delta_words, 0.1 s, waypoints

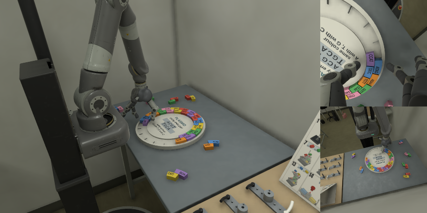R -147 658 1154, -2 100 1, -93 -3 38, 72, tips 0 -49 176, 30 114 166, 0 46 178, -30 116 164. Base. Camera 720, -4 47 88, 100 9 0

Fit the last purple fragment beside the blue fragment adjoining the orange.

R right 18 up 14 near 19 tipnear 1 cw 6 tipleft 1t500500500i500510492m500501500r500507494
